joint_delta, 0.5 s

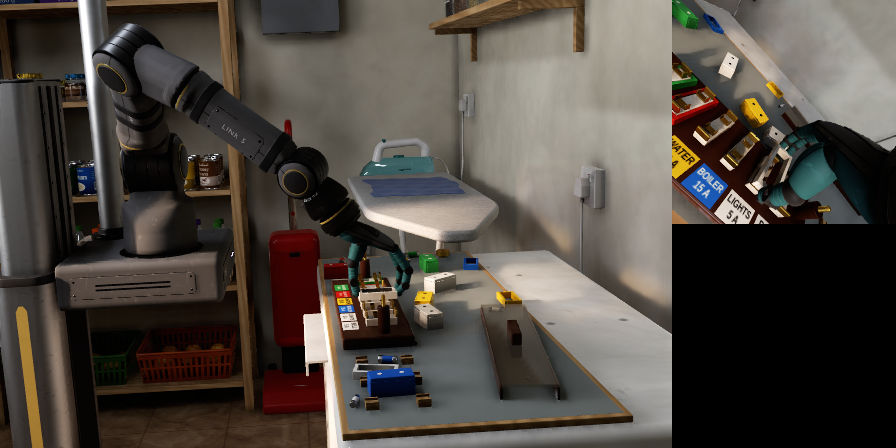R joints 95 44 59 114 -28 16 -27, 428 -245 73, 0 1 -100, 100 0 0, 52, tips 12 7 105, 20 72 105, 6 72 105. Torso joints 589. Base. Camera 311 -1424 399, 5 98 -18, 100 -6 -4

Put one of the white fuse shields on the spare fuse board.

R495500497500500498503485t502527495i499485499m499485497 B500500500
